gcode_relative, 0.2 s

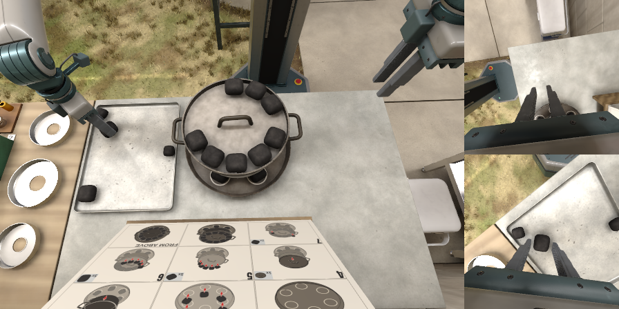R 503 -606 844, 0 0 -100, 71 71 0, 55. L 527 115 1025, 0 0 -100, 100 -1 0, 27. Camera 824 -205 1426, -34 -2 -94, 2 100 -3

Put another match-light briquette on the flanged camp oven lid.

T1 G91 G1 X-0.2 Y0.2 Z-9.1
